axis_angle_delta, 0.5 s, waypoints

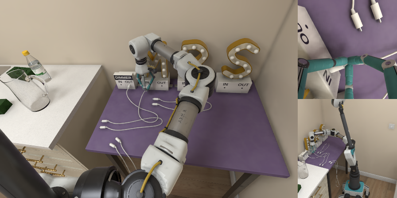R 708 -164 44, 4 0 -100, -45 89 -2, 0, tips 0 -5 197, 4 3 198, -6 7 198. Base. Camera 6 -275 696, 68 11 -72, 2 -99 -13

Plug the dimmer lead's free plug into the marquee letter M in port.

position: -0.1 0.2 0.1; rotation: 0.34 -0.25 0.91 0.2; gripper: 0.1; thumb: 0.0 -0.6 0.1; index: 0.5 0.2 0.1; middle: -0.3 -0.2 0.0
base: 0.0 0.0 0.0
